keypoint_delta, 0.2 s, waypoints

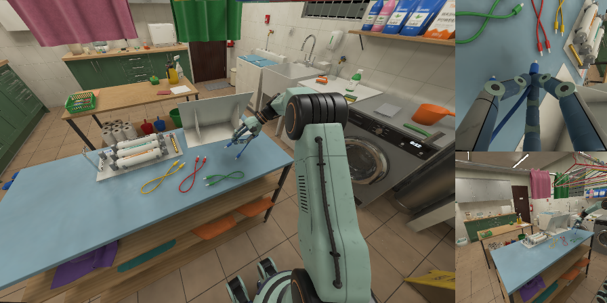R 38 484 579, -71 68 -16, -52 -36 77, 1, tips 0 -8 148, 6 4 148, -7 7 148. Base. Head -26 44. Camera 612, 0 69 72, 100 0 0

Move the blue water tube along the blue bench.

R488494475504502492496498503t500516491i480488486m519486486 B500500500 E499500
